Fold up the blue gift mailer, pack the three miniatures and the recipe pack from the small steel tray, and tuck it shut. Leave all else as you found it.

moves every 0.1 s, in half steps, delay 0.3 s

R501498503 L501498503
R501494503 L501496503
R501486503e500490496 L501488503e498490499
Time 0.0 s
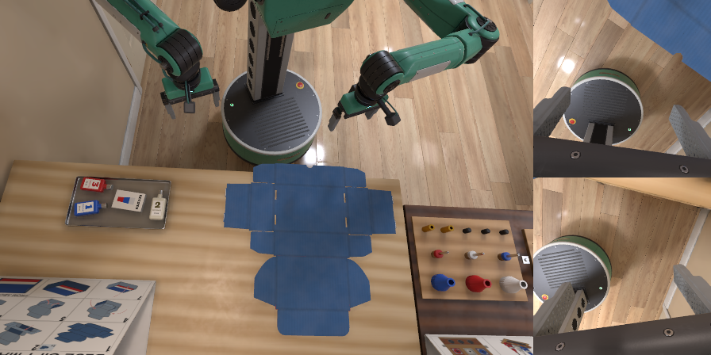C570 R467689362500600499407500464110e400619426 L577694360501600500407501463110e653659408

R501476503e500476496 L503476504e498478499
R500464504e500466496 L503464504e500466500
R502456505e500460496 L503456504e498460499
R503446504e502454496 L501446503e496452498
R501444503e502454496 L501444503e496452498
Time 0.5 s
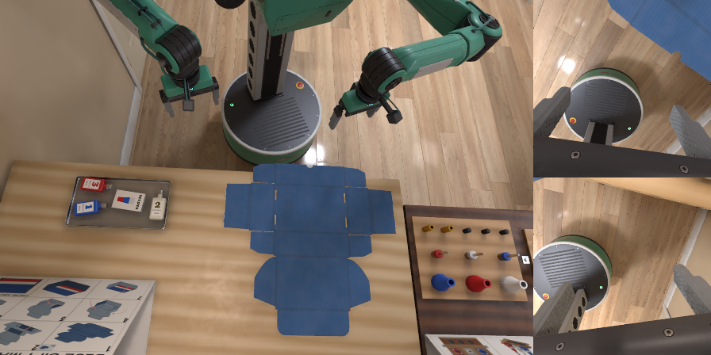C570 R467686362500600499407500464110e400616426 L577691360501600500407501463110e653657408

R501448503e502456496 L501448503e496454498
R501456503e500458496 L501456503e498458499
R501454503e500458496 L501454503e498458499
R501456503e500458496 L501456503e498458499
R501456503e500458496 L501456503e498458499
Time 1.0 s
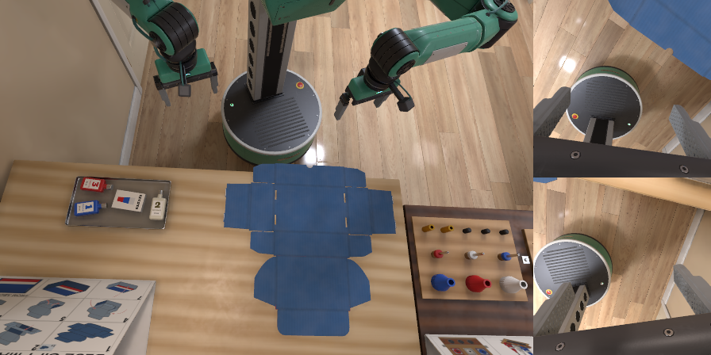C570 R467673362500600499407500464110e400604426 L577678360501600500407501463110e653645408

R501454503e500458496 L501456503e498458499
R501452503e500456496 L503454504e498458499
R501454503e500456496 L503454504e498458499
R503456504e500456496 L501456503e498458499
R503458504e500458496 L501458503e498458499
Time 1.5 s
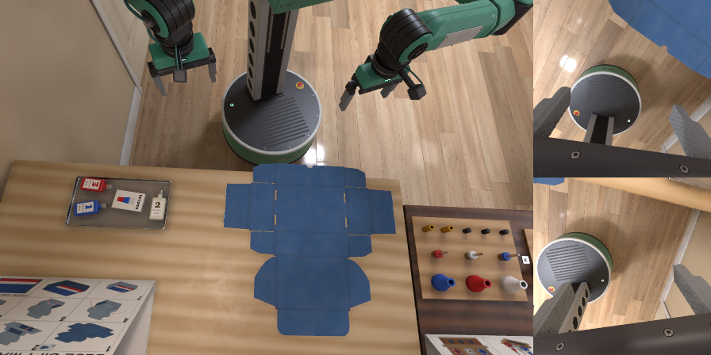C570 R467661362500600499407500464110e400593426 L576666360501600500407501463110e653633408

R501456503e500458496 L501456503e498458499
R500456504e500458496 L503456504e498458499
R500452504e500456496 L503454504e498456499
R501452503e500456496 L503454504e498456499
R501458503e501458494 L501458503e498460499
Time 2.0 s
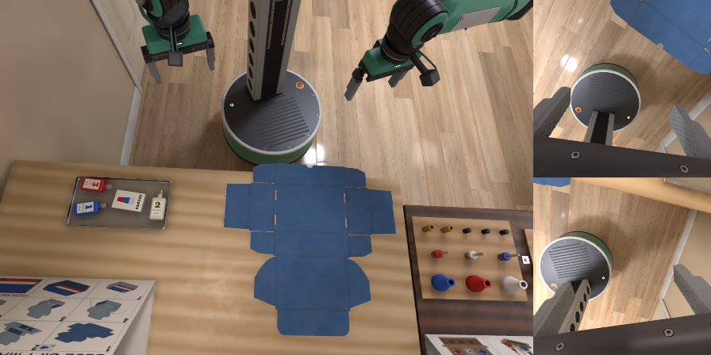C570 R467650362500600499407500464110e400581426 L577655360501600500407501463110e653622408

R503468504e500462491 L501468503e498466499
R503480504e499476493 L501480503e498478499
hold
hold
hold
